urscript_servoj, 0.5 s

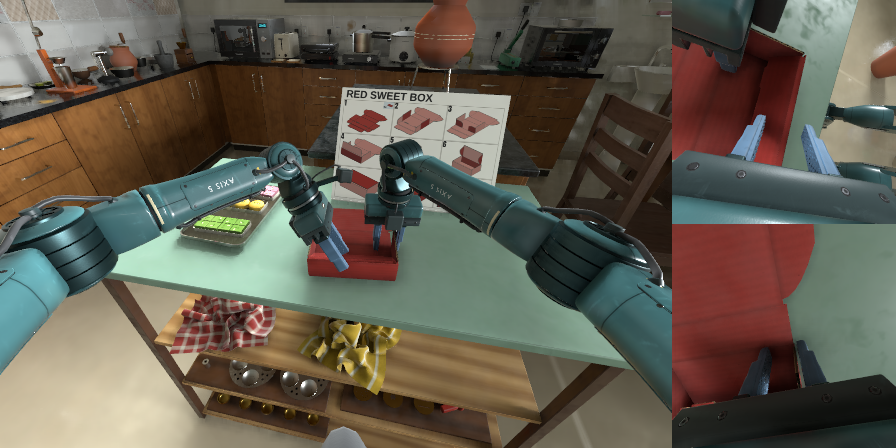R joints 77 10 -72 49 -110 91 37, 611 -99 14, 3 2 -100, -2 -100 -2, 34. L joints 80 19 -81 66 -71 77 -45, 527 1 55, -18 -51 -84, -98 2 20, 48. Torso joints 303. Base. Camera 115 2 445, 80 2 -60, 2 -100 0
servoj([1.3380, 0.1795, -1.2543, 0.8577, -1.9257, 1.5835, 0.6507]) # right
rq_move(176) # right
servoj([1.3888, 0.3309, -1.4114, 1.1573, -1.2466, 1.3444, -0.7836]) # left
rq_move(143) # left
set_torso([0.303])
set_base([0.000, 0.000, 0.0000])

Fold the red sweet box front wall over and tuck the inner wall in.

servoj([1.3301, 0.1708, -1.2632, 0.8402, -1.9304, 1.5800, 0.6430]) # right
servoj([1.3714, 0.3008, -1.4165, 1.0920, -1.2308, 1.3679, -0.8061]) # left
rq_move(255) # left
